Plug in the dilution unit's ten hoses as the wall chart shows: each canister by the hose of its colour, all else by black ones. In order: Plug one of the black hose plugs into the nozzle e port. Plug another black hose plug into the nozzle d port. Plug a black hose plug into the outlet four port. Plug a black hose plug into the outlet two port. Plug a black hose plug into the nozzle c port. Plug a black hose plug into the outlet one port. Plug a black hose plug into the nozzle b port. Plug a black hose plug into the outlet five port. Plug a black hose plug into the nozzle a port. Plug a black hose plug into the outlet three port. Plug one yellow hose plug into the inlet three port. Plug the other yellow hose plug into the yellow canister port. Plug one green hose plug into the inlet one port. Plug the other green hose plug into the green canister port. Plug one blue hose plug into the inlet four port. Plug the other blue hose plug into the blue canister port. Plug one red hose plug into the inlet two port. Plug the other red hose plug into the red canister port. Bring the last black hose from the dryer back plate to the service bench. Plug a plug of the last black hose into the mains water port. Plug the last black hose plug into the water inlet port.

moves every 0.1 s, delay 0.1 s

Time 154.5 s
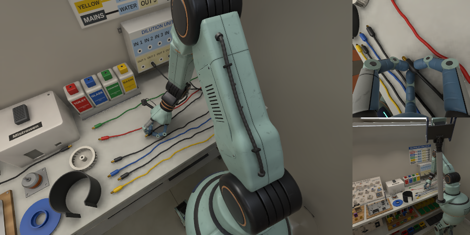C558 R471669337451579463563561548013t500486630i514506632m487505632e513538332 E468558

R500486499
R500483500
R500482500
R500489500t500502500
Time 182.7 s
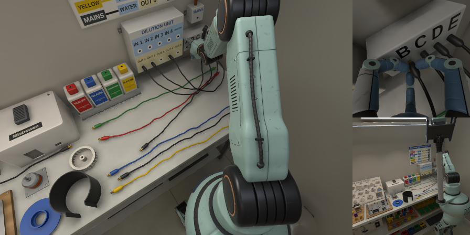C558 R523640453477541588574566488019t500485629i516508631m482508632e537546344 E468558

R506503493514490502500t500501500
R507502493515489503500t500502499
R507503493515489503500
R506503493516490503500t500499501
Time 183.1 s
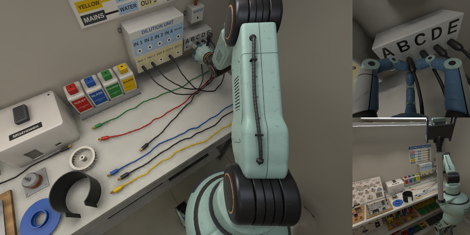C558 R525641450463523590572569511019t500485629i516508631m483508632e542551347 E468558

R506502494516490503500t500497502i500501500m500501500
R505502495512492502500t500496503i500501501m501502501
R502501497506496501500
Rt500498502m500502501
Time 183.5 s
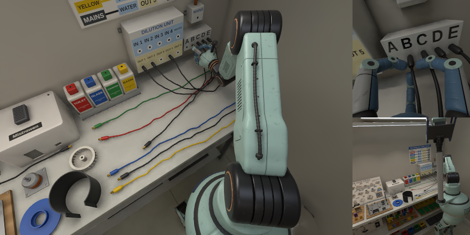C558 R526641447452505588567567533021t500482631i516509632m483509632e548561351 E468558

hold
Ri500501500m500501500
hold
Rt500505500i496498500m505497500
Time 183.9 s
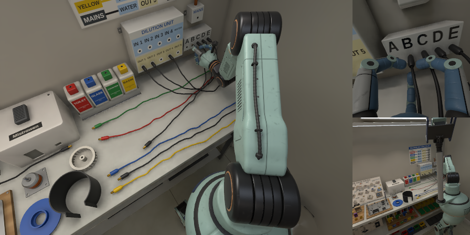C558 R526641447452504587567566534022t500481632i517509632m483510633e549562352 E468558

hold
Rt500505500
Rt500504500i496498500m505497499
Rt500504500i496498500m505497499
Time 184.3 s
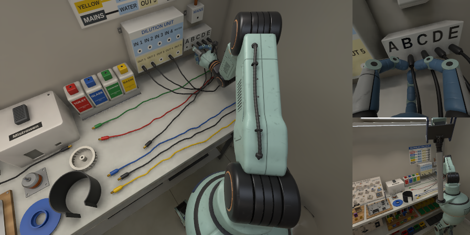C558 R526641447452504587567567534013t500486632i513508632m487508633e549562352 E468558

Rt500504500i496498500
Rt500504500i496497500m505497500
Rt500504500i496497500m504497500
Rt500504500i495497500m505497500
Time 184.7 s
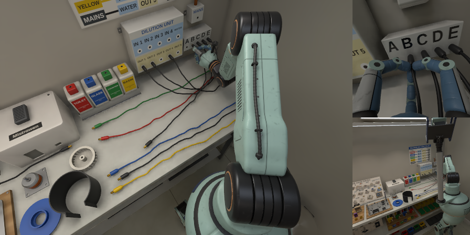C558 R526641447452504587567567534005t500491632i510505633m491505633e549562352 E468558

Rt500505500i494498499m502499499
Rt500506500i499500499
Rt500501499i497499498m503498498
Rt500504497i493495495m508495495
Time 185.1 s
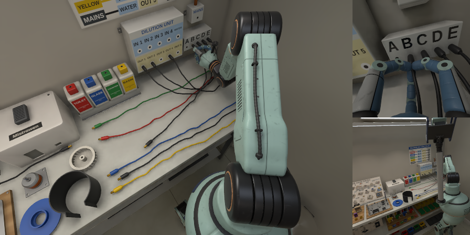C558 R527641447452504587567567534003t500494634i509506634m491506635e549562352 E468558

Rt500506494i488492491m512492491
Rt500509493i486492489m515491489
hold
R499501502m514492489
R498501504
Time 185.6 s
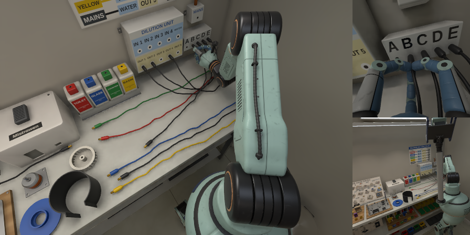C558 R527641447452504587567567534002t500494633i508505634m491505634e549562352 E468558

R497500506
R495499507
R494500508
R493500510m514492490
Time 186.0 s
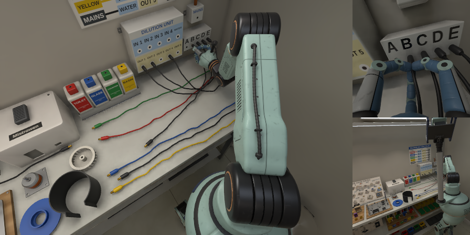C558 R526641449452504587567567534001t500494632i508505633m491505633e548563352 E468558

R492500512
R491499513
R491500512
R491499514i487492492
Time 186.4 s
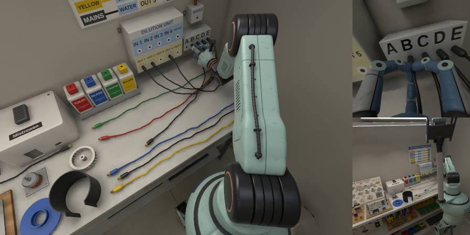C558 R524641451452504587567567533001t500494631i508505632m492505632e547564353 E468558

R490500515
hold
Rt500508497m513492493
hold
hold
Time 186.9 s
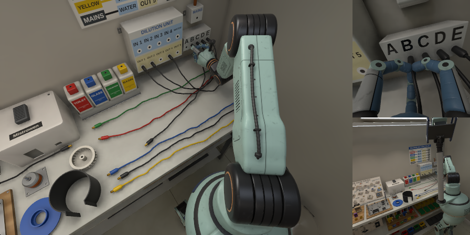C558 R524641451452504588567567533002t500494630i509505631m491505631e547564354 E468558

R496500507t500506497i489493494m511493494
R501500500t500498500i497498498m503498498
R502500498t500488501i507504500m493503500
R501500498t500485502i510506501m490506501
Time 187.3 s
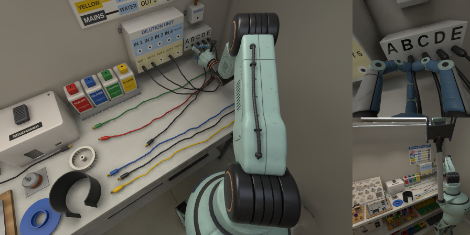C558 R525641449452504587567567533003t500492631i509504631m491505632e548563352 E468558

R502499497t500486502i511507501m489507501
R503499495t500494501i507504501
R502499494i502502501
R501497492m498501501
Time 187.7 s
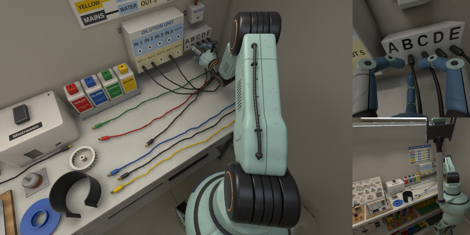C558 R526641448452504587567566534028t500478633i519511632m481511632e549562352 E468558

R499490484
R499482474500500499500i500499500
R502474465498503492500m501499500
R506469460497506485500m502499500
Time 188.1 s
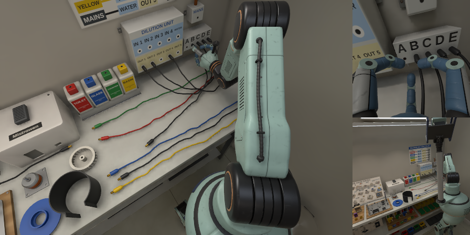C558 R526635439453506588569565532029t500478633i519511633m479512633e548555349 E468558

R512466459497507479500
R518464459497509474500
R521462460497509473500
R523461459497508472500
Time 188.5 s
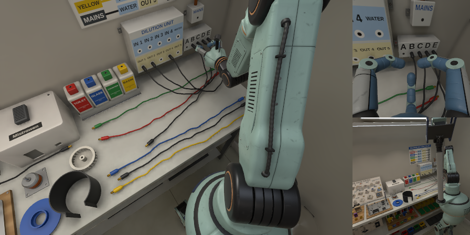C558 R533621421469523592590539520028t500478633i519510633m481511633e545530331 E468558

R525460457497507472500
R524460457497506473500
R522460458497505474500
R515464460496503475500
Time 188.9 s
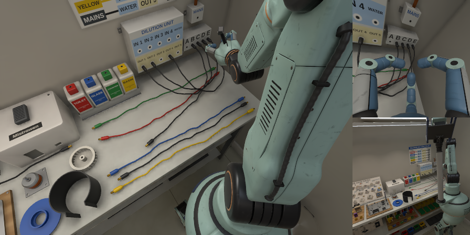C558 R544603402491534593600500510028t500478633i519510633m481511633e541510302 E468558

R489484468493496477500
R460508478488488480500
R449520481486484481500
R449522477485482482500
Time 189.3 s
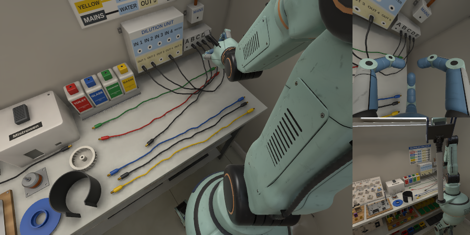C558 R536600389495547588593469522027t500478633i519510633m481511633e538503280 E468558

R452521472485480484500
R454520469486479485500
R456521466486478486500
R458520464485477487500
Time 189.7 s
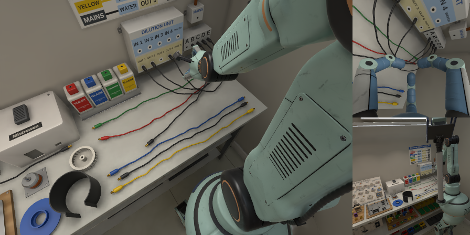C558 R515610376486567573572456554027t500478633i519510633m481511633e537503275 E468558

R461519461485477488500
R465518459486477490500
R468516459486478492500
R471515461487479494500
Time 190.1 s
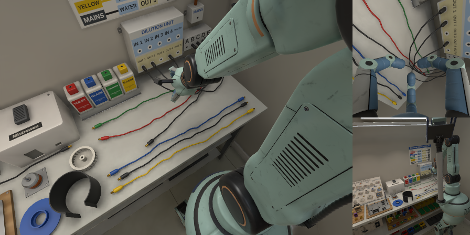C558 R500620358478583551540460582027t500478633i519510633m481511633e537503274 E468558

R471516462486477495500
R470518463485476496500
R470525469483476497500
R470534476481477497500
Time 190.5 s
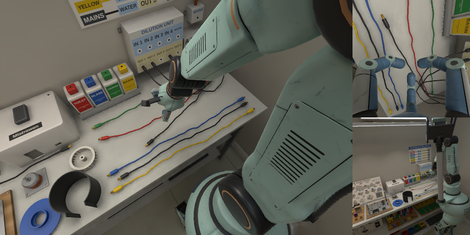C558 R487628341472593524506477597027t500478633i519510633m481511633e535503277 E468558

R475542486480480499500
R484550492478483500500
R492549497479488501500
R496542499483492503500
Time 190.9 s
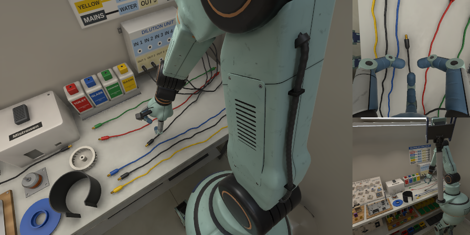C558 R478650333473595483476511597027t500478633i519510633m481511633e518516306 E468558

R499533499489495503500
R499524499495498502500
R500516499
R500507500
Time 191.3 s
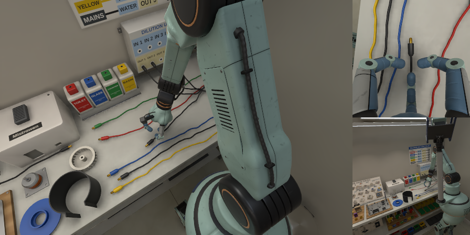C558 R477661333471591471471521594027t500478633i519510633m481511633e513524318 E468558

hold
hold
R499500498
R496502491500499500500
R492503483
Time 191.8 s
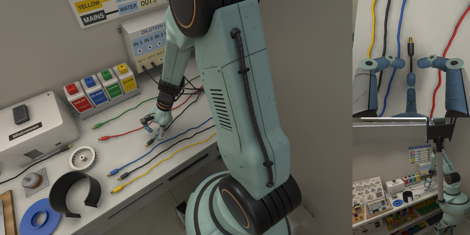C558 R477662333471591471471520594027t500478633i519510633m481511633e512526319 E468558

R489504476500499500500
R487505473500498500500
R490509478
R494512487
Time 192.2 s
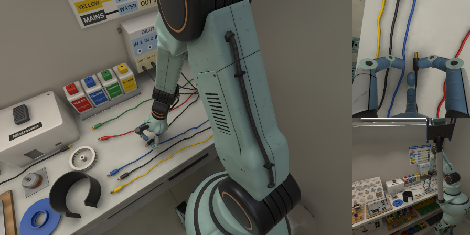C558 R472664322472591471469520593027t500478633i519510633m481511633e507526316 E468558

R497513495
R499511499
R498507502
R496502504
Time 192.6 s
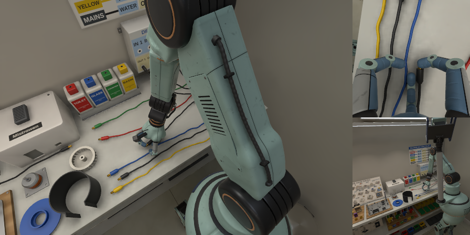C558 R471669319472591470469521593027t500478633i519510633m481511633e504529318 E468558

R493501507
R490501509
R489501511m499503501
R490501510
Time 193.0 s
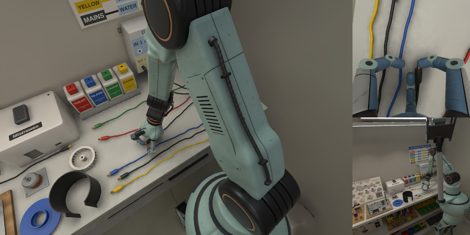C558 R468669323472592471469520593026t500478633i519510633m482509632e503530319 E468558

R493499506
R498496502m498503501
R502490502499502500500m499503501
R505486503497505499500m499500500
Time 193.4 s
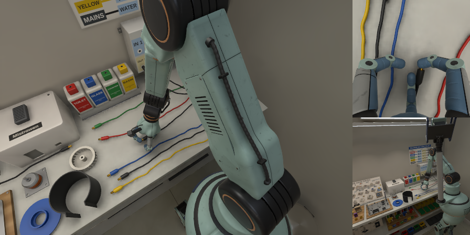C558 R466669325472591471469521593027t500479633i519510633m481511633e503530319 E468558

R506489505493511498500m500499500
R507495508490518497500
R507499509489520496500
R507500509488521495500
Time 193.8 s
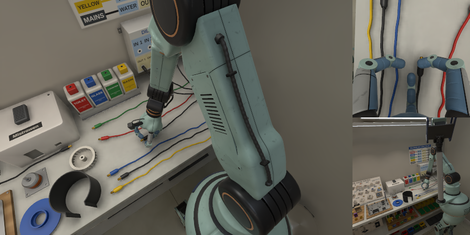C558 R468664327470589467485530594028t500478633i519510633m481511633e507528319 E468558

R507500508488521495500
R506500508489521496500
R506501509489521496500
R507501509489520496500
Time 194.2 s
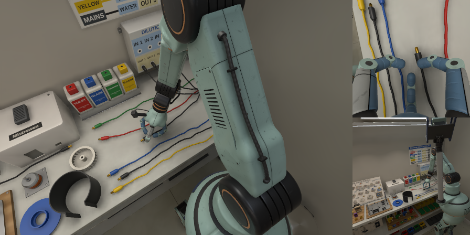C558 R471664330464585462518546587028t500478633i519510633m481511633e510531324 E468558

R507500508488520496500
R507500508489520495500
R507501509489521495500
R507500508489520496500
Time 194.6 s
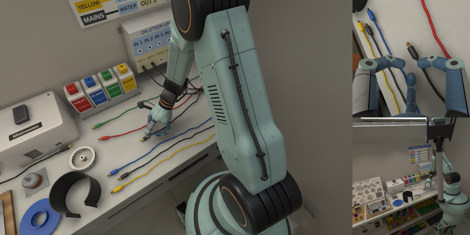C558 R474664334458581460546558567028t500478633i519510633m481511633e513533328 E468558

R504500504494512498500
R501500501498504499500
R500500500
hold
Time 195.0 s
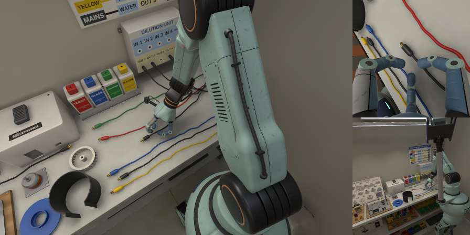C558 R475664336453579460560562551028t500478633i519510633m481511633e516534330 E468558

R499500499
R492501495500502500500
R485503492500505500500
R483504491501506500500
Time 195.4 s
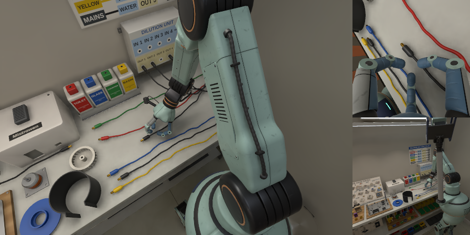C558 R474664335452579461561562550028t500478633i519510633m481511633e515534330 E468558

R485504492501505500500
R489506494500503500500
R493508496
R496509498
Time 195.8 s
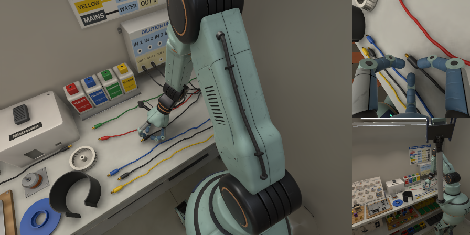C558 R467666332450579464564561546028t500478633i519510633m481511633e511535329 E468558

R498508499
R500507500
R500506500
R500505499
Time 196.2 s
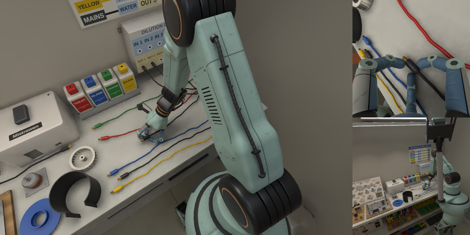C558 R466670332450579464564561546027t500478633i519510633m481510633e509538330 E468558

R499504499i499502500m501502500
Ri499503501
Ri499504501m501503501
Rt500505500i495501501m505500501
Ri495500501m509498501
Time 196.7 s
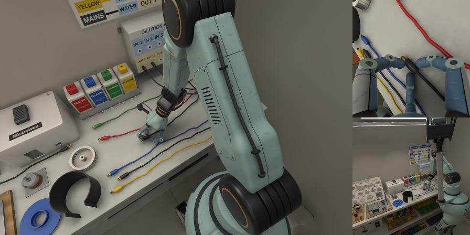C558 R466670332450579465565561546026t500479633i519508632m481509632e509538330 E468558

Rt500505500m505500500
Rt500504500i495500500m505499500
Rt500499500i495499500m500502500
Rt500501499i497500498m504500498
